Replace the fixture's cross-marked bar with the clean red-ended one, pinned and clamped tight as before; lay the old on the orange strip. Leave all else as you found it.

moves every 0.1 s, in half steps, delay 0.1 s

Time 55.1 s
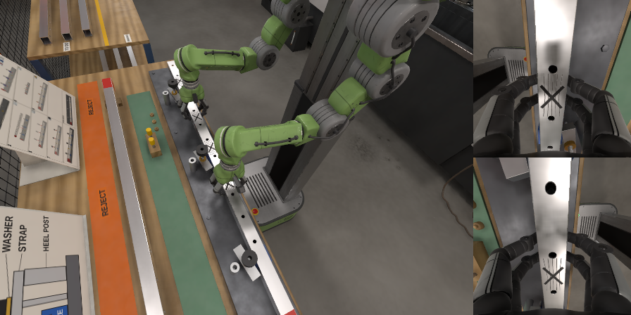C556 R468676425500600500592500540033t519476646i518525646m482525646r482476645e536623459 L505676340500600500409500460033t518524646i518475646m482475646r482524646e576619369

R501468502 L504468502
R505458503 L505456503
R511452506 L511450506
R512434508500500500500 L512432505
R507414505 L507410502
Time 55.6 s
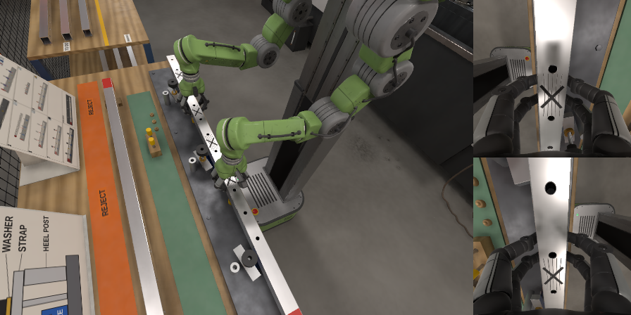C556 R469667425500600500592500540033t519476646i518525646m482525646r482476645e536621460 L506667341500600500409500459033t518524646i518475646m482475646r482524646e577617370

R492408497e477452488 L490402495
R471418488e462438480 L470414487
R437450473e436446469 L435448471
R408484461e412470457 L408482458
R394502454 L394500452
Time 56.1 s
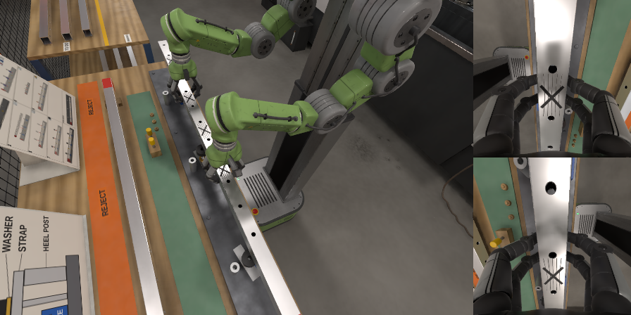C556 R460649421500600500592500540033t519476645i518525646m482525646r482476645e528609455 L497649337500600500409500459033t518524646i518475646m482475646r482524646e568608366

R393508453 L394506452
R397512455 L398510453
R402514458 L402512455
R405514458 L404512457
R406514460 L408512458
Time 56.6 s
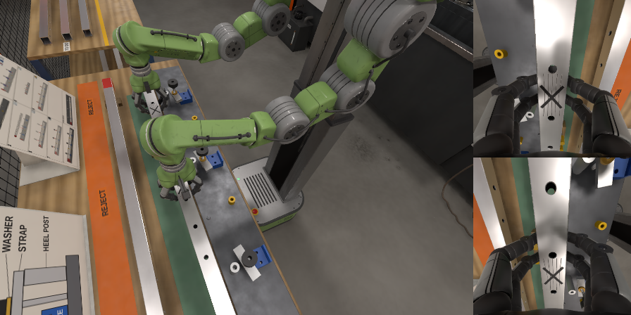C556 R431654408502600500591498540033t519476645i518525646m482525646r482476645e502605443 L468654324502600501409502460033t518524646i518475646m482475646r482524646e541605354

R420514466 L422512465
R441508475 L442506473
R471500488 L470498487
L495490497
hold
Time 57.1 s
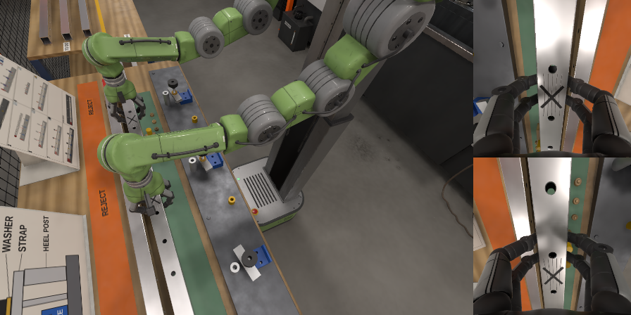C556 R414658401501600500591499540033t519476645i518525646m482525646r482476645e485598435 L451658316501600501409501459033t518524646i518475646m482475646r482524646e523598347

hold
hold
hold
R498498501
R500498503
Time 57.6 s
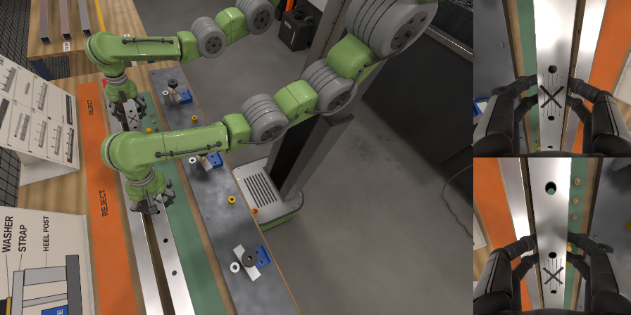C556 R415658401500600500592500540033t519476645i518525646m482525646r482476645e485599435 L452658316500600500409500459033t518524646i518475646m482475646r482524646e524599347

hold
R504492505
hold
hold
B502500500
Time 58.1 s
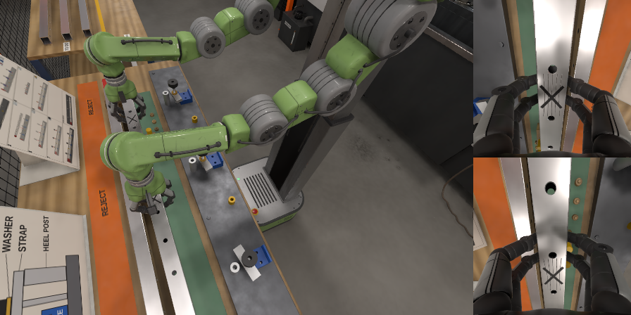C556 R414658401500600499591500540033t519476645i518525646m482525646r482476645e485599435 L452658317500600500409500459033t518524646i518475646m482475646r482524646e524599347

B509500500
B518500500
B526501500
B534501500
B540501500
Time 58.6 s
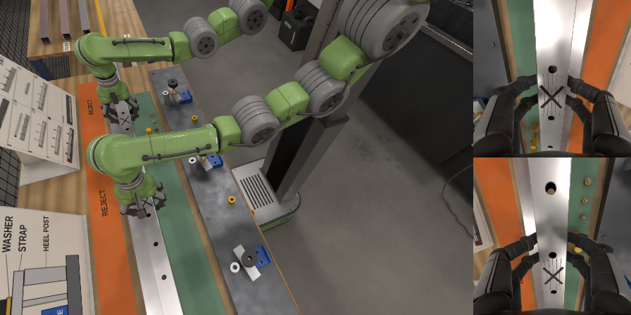C556 R407658398500600499591500540033t519476645i518525646m482525646r482476645e478598432 L445657313500600500409500459033t518524646i518475646m482475646r482524646e517599344

B543501500
B544501499
B544501499
B542501500
B537501500
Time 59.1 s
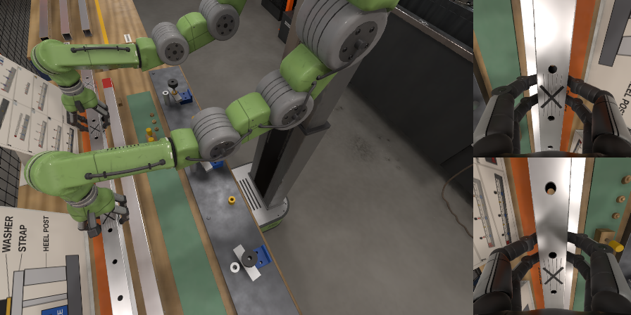C556 R385658387500600500592500540033t519476645i518525646m482525646r482476645e458599422 L422658303500600500409500459033t518524646i518475646m482475646r482524646e497599334

B530501500
B522501500
B513500500
hold
hold
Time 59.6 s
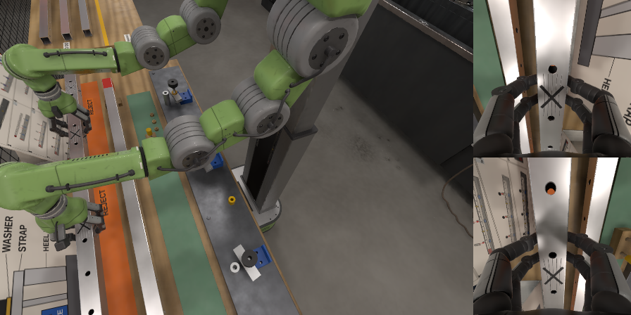C556 R373659382500600500592500540033t519476645i518525646m482525646r482476645e445599416 L410658297500600500409501459033t518524646i518475646m482475646r482524646e484599328

hold
hold
hold
hold
hold
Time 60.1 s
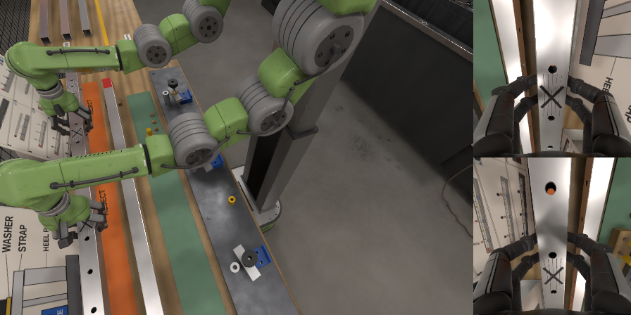C556 R374658383500600499591500540033t519476645i518525646m482525646r482476645e444599416 L412658298500600500409500459033t518524646i518475646m482475646r482524646e483599328

hold
hold
R508514506 L507512505
R507542505 L507540505
R504568505 L504566505
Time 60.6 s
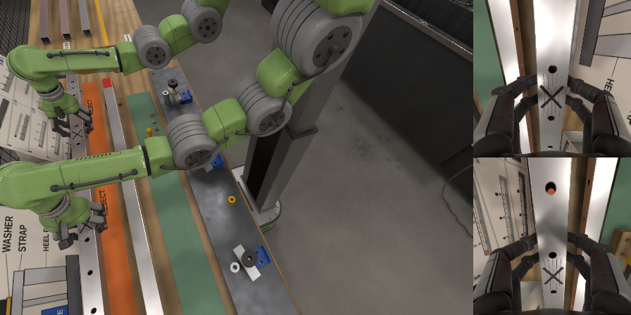C556 R374661383500600500592500540033t519476645i518525646m482525646r482476645e444599416 L411661298500600500409500459033t518524646i518475646m482475646r482524646e483599328

R501580504 L501578504
R504584505 L501580504
R505574506 L504572505
R507552505 L507550505
R507530505 L507528505t500467485m500545474
